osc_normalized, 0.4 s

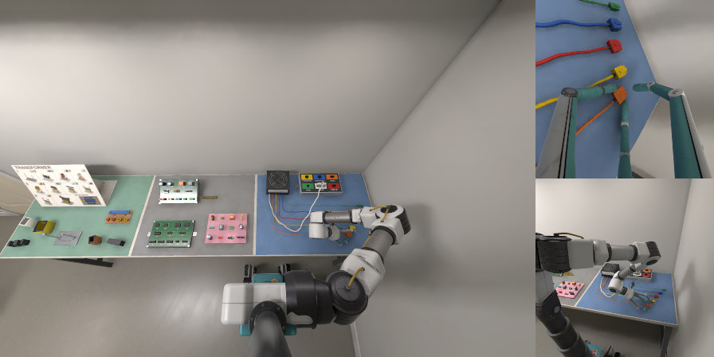R 327 -493 19, 9 -81 -58, -83 -39 40, 36, tips 0 -24 199, 21 12 200, -21 12 199. Base. Camera 40 -10 1199, 49 0 -87, -1 -100 0

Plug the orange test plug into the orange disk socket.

[-0.002, 0.009, -0.009, 0.000, 0.000, 0.000, 0.90, 0.000, 0.073, -0.023, -0.082, -0.051, -0.032, 0.092, -0.053, -0.033, 0.000, 0.000, 0.000]
